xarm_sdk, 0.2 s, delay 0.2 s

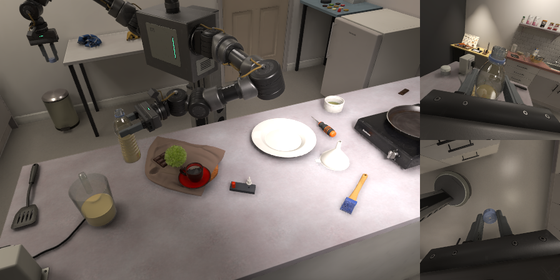R 519 -329 318, 0 0 -100, 87 -50 0, 29. L 603 336 272, 96 -26 -9, -26 -96 0, 52. Base. Camera 931 1075 796, -55 -56 -62, -68 73 -6
right.set_servo_cartesian([519.2, -329.1, 318.1, 179.9, 0.1, 60.2])
right.set_gripper_position(222)
left.set_servo_cartesian([603.0, 335.9, 272.3, 178.6, -84.7, -13.8])
left.set_gripper_position(401)
base.move(0.0, 0.0, 0.0)

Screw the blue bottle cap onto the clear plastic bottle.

right.set_servo_cartesian([518.7, -329.2, 318.3, 179.9, 0.0, 60.2])
right.set_gripper_position(199)
left.set_servo_cartesian([602.5, 335.9, 273.0, 178.7, -84.8, -13.9])
left.set_gripper_position(389)
base.move(0.0, 0.0, 1.7)
